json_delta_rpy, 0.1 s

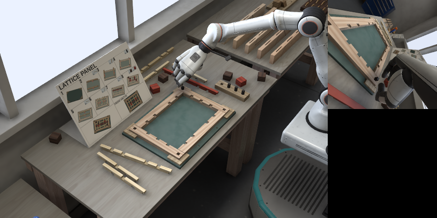R 678 295 50, 41 4 -91, -2 100 4, 9, tips 24 44 154, 25 89 157, 9 61 105, -14 57 94, -30 55 84. Base. Camera -255 1600 1318, 47 -58 -67, -78 -62 0

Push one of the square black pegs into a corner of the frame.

{"arm": {"position": {"x": 0.1, "y": -3.2, "z": -3.4}}}
